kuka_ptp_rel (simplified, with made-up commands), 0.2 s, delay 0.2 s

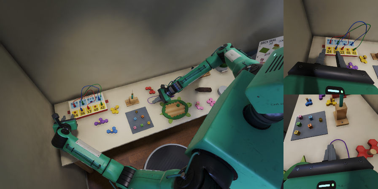R joints 41 56 -97 98 20 -3 -151, 466 -207 21, 40 63 -67, 85 -53 0, 0. L joints 26 10 8 75 47 -67 128, 757 288 183, 64 -49 -59, -61 -79 1, 35. Torso joints 788. Base. Camera 217 380 1108, 28 -45 -85, -79 -61 6

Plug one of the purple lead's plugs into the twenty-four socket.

R: PTP_REL {A1 2.62, A2 2.15, A3 -1.05, A4 3.88, A5 0.58, A6 -1.49, A7 1.21}
